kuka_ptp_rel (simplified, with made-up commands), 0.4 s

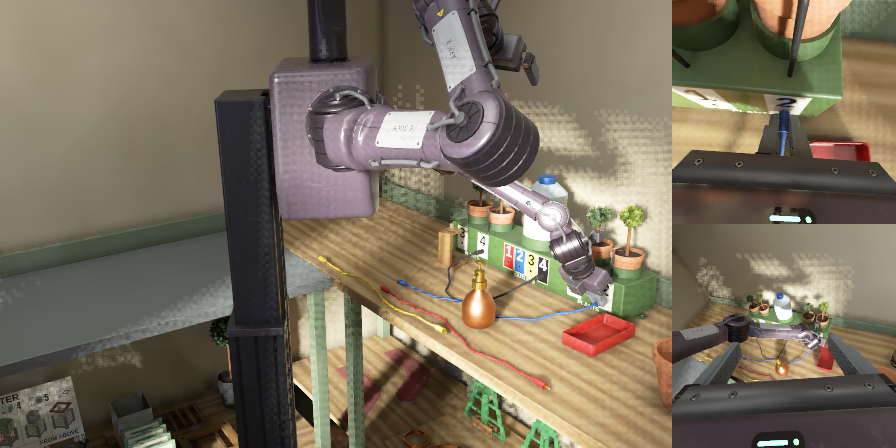R joints 96 58 -40 139 -68 15 -44, 360 -29 623, 43 75 -49, 83 -55 -10, 110. L joints 58 18 -88 44 -32 -42 -53, 682 218 48, 52 31 -80, 50 -86 0, 12. Torso joints 825. Base. Camera 50 -1255 758, 0 95 -32, 100 -1 -4

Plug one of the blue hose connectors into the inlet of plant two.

R: PTP_REL {A1 0.06, A2 -0.23, A3 -0.17, A4 -0.12, A5 -0.08, A6 -0.17, A7 -0.02}
L: PTP_REL {A1 0.03, A2 -0.55, A3 0.30, A4 -1.17, A5 -0.19, A6 0.20, A7 -0.23}
L: GRIP(0.3)
